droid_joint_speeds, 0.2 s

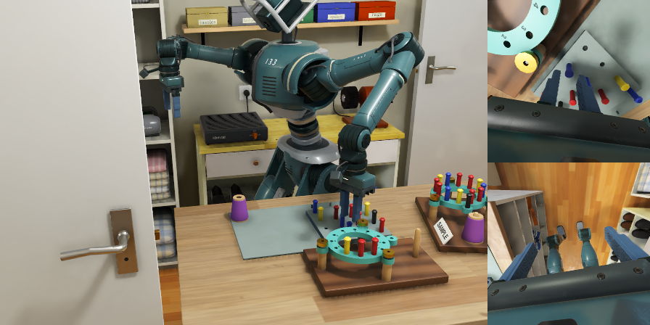R joints 102 27 -87 98 -78 97 -107, 437 -73 240, 0 0 -100, 0 -100 0, 110. L joints 43 125 -82 108 -72 52 -7, 161 598 82, 0 0 -100, 24 -97 0, 28. Torso joints 413. Base. Camera 859 1546 673, -36 -86 -36, -92 40 -3

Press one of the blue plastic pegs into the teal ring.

[0.01, 0.00, 0.01, 0.00, 0.01, 0.01, 0.00, 0.00, 0.05, -0.14, -0.17, -0.05, -0.12, -0.13, 0.06, 0.75, -0.008, 0.000, 0.000, 0.00]
